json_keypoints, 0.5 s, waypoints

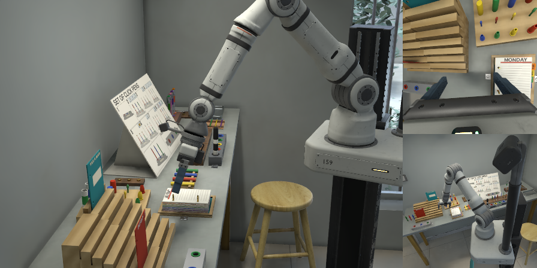R 500 -387 908, 33 -18 -93, -88 -42 -23, 110. Base. Camera 1723 303 1531, -85 -43 -32, -45 89 0
{"arm": {"points": [460.9, -365.1, 1019.1, 557.4, -359.7, 922.7, 443.1, -414.2, 893.0]}, "base": [0.0, 0.0, 0.000]}

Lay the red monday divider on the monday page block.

{"arm": {"points": [606.0, -256.1, 1006.5, 717.7, -295.5, 938.7, 608.7, -365.0, 924.3]}, "base": [0.2, 0.0, 0.000]}
